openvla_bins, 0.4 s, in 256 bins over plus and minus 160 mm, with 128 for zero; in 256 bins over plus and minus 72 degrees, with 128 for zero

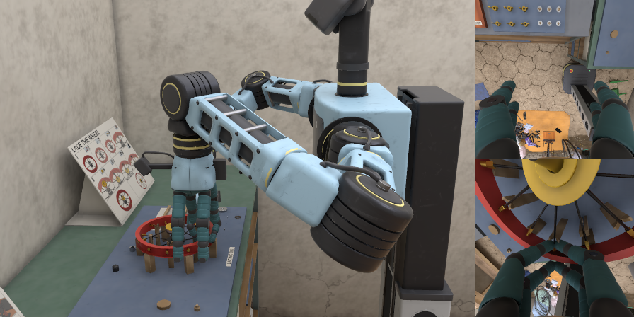R -86 210 1325, 7 100 -5, 48 1 88, 0, tips 19 -8 130, 19 7 130, -19 5 129, -19 -5 129. L -64 118 798, 2 95 30, 8 -30 95, 112, tips 19 66 131, 19 -66 131, -19 -66 131, -19 66 131. Base. Camera 683, -2 -95 -30

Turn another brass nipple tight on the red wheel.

130 129 132 95 110 149 0 128 128 128 128 128 128 128 128 128 128 128 128 128 128 129 128 128 128 255 128 128 128 128 128 128 128 128 128 128 128 128 128 128 128
